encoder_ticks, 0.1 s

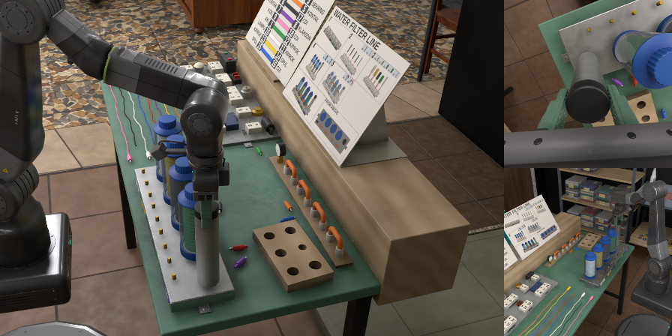R joints 22 26 80 0 74 168, 476 -238 215, 0 0 -100, 17 99 0, 48. Torso joints 395. Base. Camera 330 -1165 957, 21 80 -56, 97 -23 2
2297,2340,2960,2046,2892,3958,48,395,0,0,2048

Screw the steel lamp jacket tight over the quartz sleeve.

2297,2341,2960,2046,2892,3960,59,395,0,0,2048
